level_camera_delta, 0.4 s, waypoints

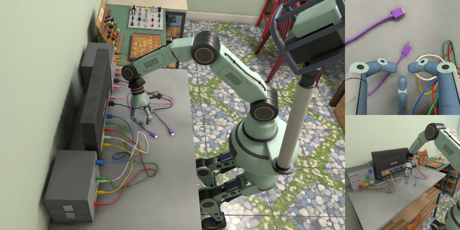R -22 1079 946, 29 85 -44, -49 -26 -83, 23, tips 0 -19 133, 17 10 133, -17 10 133. Base. Camera 1123, 7 73 68, 100 -9 0

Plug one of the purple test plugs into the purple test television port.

R524531472500481500501t500500500i500500500m500500500 B500500500
